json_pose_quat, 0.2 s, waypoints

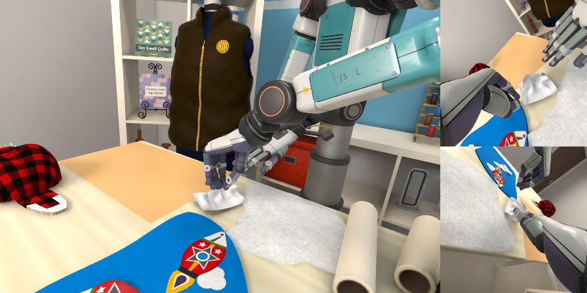R 240 95 818, 11 -12 -99, 93 35 6, 26, tips 55 104 75, 27 140 92, 4 151 96, -18 141 93, -39 120 81. L 386 239 865, 7 2 -100, -67 74 -4, 0, tips 15 -43 121, 22 -55 121, 4 -53 123, -12 -54 120, -28 -56 107. Camera 481 741 1122, -15 -93 -32, -99 14 6
{"right": {"position": [0.240, 0.095, 0.818], "rotation": [0.078, 0.568, 0.819, -0.017], "gripper": 0.026, "thumb": [0.055, 0.104, 0.075], "index": [0.027, 0.140, 0.092], "middle": [0.004, 0.151, 0.096], "ring": [-0.018, 0.141, 0.093], "little": [-0.039, 0.120, 0.081]}, "left": {"position": [0.386, 0.239, 0.865], "rotation": [0.038, -0.360, 0.932, -0.004], "gripper": 0.000, "thumb": [0.015, -0.043, 0.121], "index": [0.022, -0.055, 0.121], "middle": [0.004, -0.053, 0.123], "ring": [-0.012, -0.054, 0.120], "little": [-0.028, -0.056, 0.107]}}

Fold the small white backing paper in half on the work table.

{"right": {"position": [0.245, 0.120, 0.812], "rotation": [0.078, 0.586, 0.806, -0.019], "middle": [0.005, 0.150, 0.096], "ring": [-0.018, 0.142, 0.092]}, "left": {"position": [0.396, 0.224, 0.852], "rotation": [0.068, -0.358, 0.931, 0.034], "gripper": 0.013, "thumb": [0.015, -0.034, 0.122], "index": [0.022, -0.062, 0.123], "middle": [0.004, -0.062, 0.123], "ring": [-0.012, -0.061, 0.119], "little": [-0.028, -0.064, 0.108]}}
